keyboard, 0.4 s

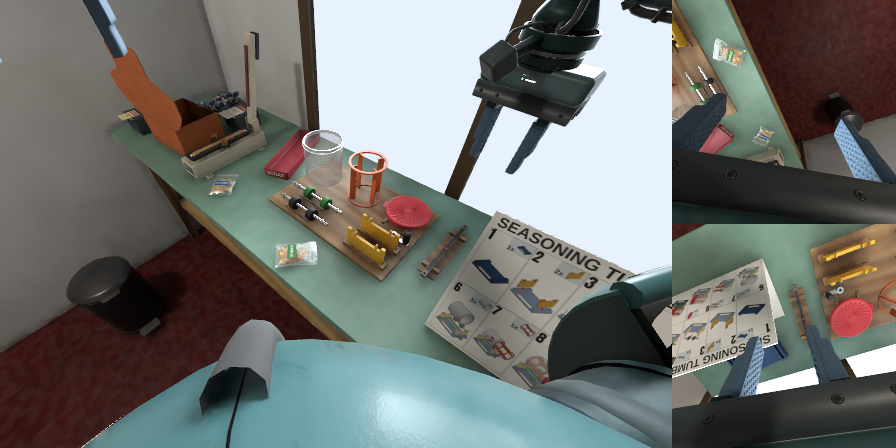R 230 219 330, 0 100 0, -67 0 75, 44. L -298 84 323, 0 100 0, -97 0 -26, 110. Base. Head -15 48. Camera 623, 0 74 67, 100 0 0

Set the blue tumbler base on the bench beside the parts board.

R> d29 f20 w19 e17
